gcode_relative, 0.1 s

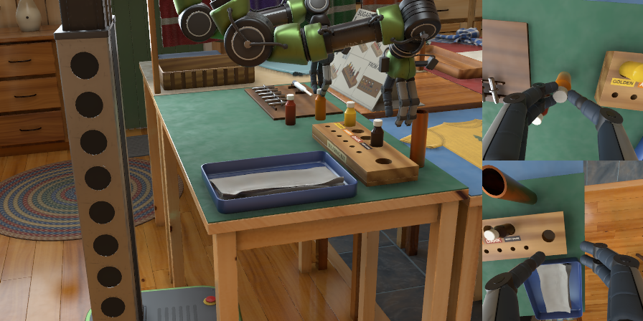R 570 -265 967, 0 0 -100, 11 -99 0, 53, tips 0 -35 145, 12 34 147, -12 34 146. L 509 183 913, -1 7 -100, 11 -99 -8, 12, tips 0 14 145, 12 -15 146, -12 -15 146. Base. Camera 74 -1561 1389, 10 93 -36, 99 -12 -3

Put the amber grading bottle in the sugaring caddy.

T1 G91 G1 X0.0 Y0.0 Z0.0 A0.0 B0.0 C0.0 S53.3
T2 G91 G1 X-0.5 Y-14.0 Z6.8 A0.0 B0.0 C0.0 S0.2
